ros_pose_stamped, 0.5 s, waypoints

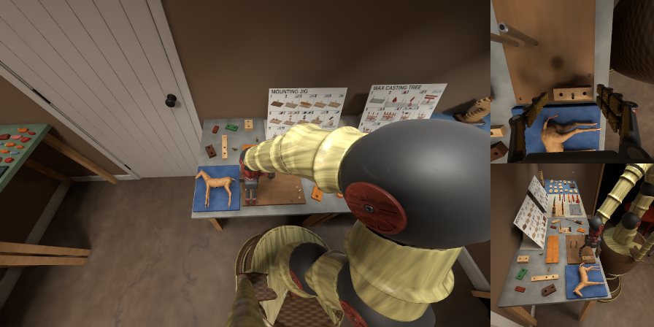R 339 170 65, 0 0 -100, -100 -3 0, 104. Base. Head 0 58. Camera 43 194 798, 52 0 -85, 0 -100 0
pose: {position: {x: 0.3391, y: 0.1696, z: 0.0651}, orientation: {x: -0.718, y: 0.696, z: -0.001, w: 0.001}}
gripper: {position: 0.1039}
base: {forward: 0.0000, left: 0.0000, turn_left: 0.000}
head: {pan: -0.003, tilt: 1.020}

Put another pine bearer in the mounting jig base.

pose: {position: {x: 0.3888, y: 0.0895, z: 0.1351}, orientation: {x: -0.659, y: 0.752, z: -0.001, w: 0.002}}
base: {forward: 0.0000, left: 0.0009, turn_left: 0.000}
